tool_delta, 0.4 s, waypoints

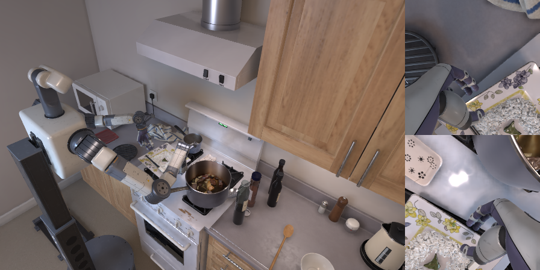R -120 1146 1174, -54 64 54, 46 77 -45, 34, tips 15 22 125, 23 71 126, 6 71 125, -10 41 65, -21 39 60. L -304 1148 1357, 54 64 -54, 46 -77 -45, 34, tips 15 -22 124, 24 -71 126, 7 -71 125, -10 -40 66, -22 -39 59. Base. Camera 2145, 2 61 80, 100 -4 0

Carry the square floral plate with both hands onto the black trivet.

R502516522500499499501t500500500i500500500m500500500r500500500l500500499 L500484522500500500501t500500500i500500500m500500500r500500500l500500500 B500500500
